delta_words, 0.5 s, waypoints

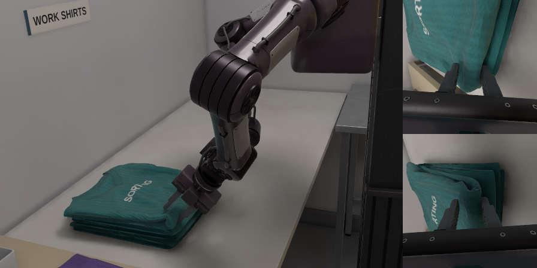R -33 595 1166, -62 74 25, 69 67 -27, 36. L -100 594 995, -62 75 24, 69 67 -28, 36. Base. Camera 687, -2 37 93, 100 6 0

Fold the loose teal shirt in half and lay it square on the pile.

R right 30 up 7 near 12 open 6 L right 28 up 7 near 12 tipaway 0 open 6 B500500500
